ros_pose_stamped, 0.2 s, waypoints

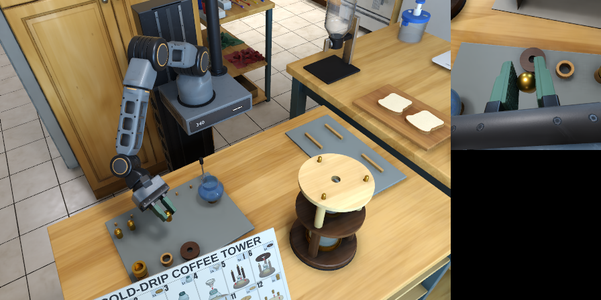R 551 -337 1003, 82 27 -50, 31 -95 1, 22. Base. Camera 1201 -455 1837, -65 32 -69, 50 86 -7
pose: {position: {x: 0.5511, y: -0.3372, z: 1.0033}, orientation: {x: -0.855, y: -0.137, z: -0.494, w: 0.076}}
gripper: {position: 0.0221}
base: {forward: 0.0000, left: 0.0000, turn_left: 0.000}

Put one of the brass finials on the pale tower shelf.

pose: {position: {x: 0.5599, y: -0.3234, z: 1.0472}, orientation: {x: -0.855, y: -0.137, z: -0.494, w: 0.077}}
gripper: {position: 0.0004}
